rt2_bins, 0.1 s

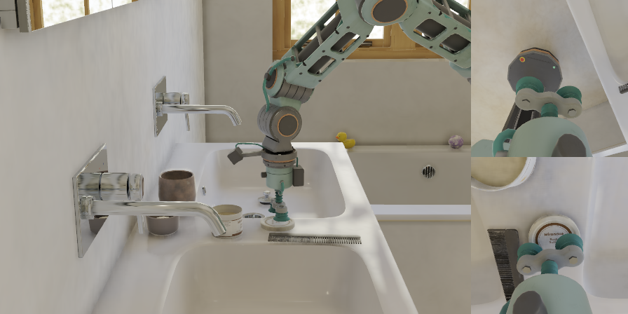R 427 -503 26, -1 -1 -100, -55 -83 1, 40. L 458 -34 254, 0 0 -100, 0 -100 0, 40. Camera 1386 416 507, -65 -71 -26, -73 68 -1

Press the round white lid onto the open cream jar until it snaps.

0 128 128 124 128 128 128 0 128 128 128 128 128 128 0
